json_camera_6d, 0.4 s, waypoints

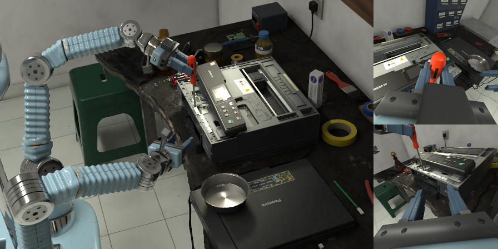R -16 47 1785, 42 -38 83, 91 20 -37, 48. L 14 -177 1893, 86 50 -12, -44 58 -68, 24. Camera 1298, -7 -79 -62
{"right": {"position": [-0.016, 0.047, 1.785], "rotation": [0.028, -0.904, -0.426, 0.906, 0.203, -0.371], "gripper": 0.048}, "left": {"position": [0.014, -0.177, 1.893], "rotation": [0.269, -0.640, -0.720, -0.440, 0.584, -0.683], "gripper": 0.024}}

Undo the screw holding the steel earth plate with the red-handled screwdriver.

{"right": {"position": [-0.015, 0.047, 1.785], "rotation": [0.028, -0.904, -0.426, 0.906, 0.203, -0.371], "gripper": 0.048}, "left": {"position": [0.014, -0.171, 1.895], "rotation": [0.326, -0.754, -0.570, 0.047, 0.615, -0.787], "gripper": 0.000}}
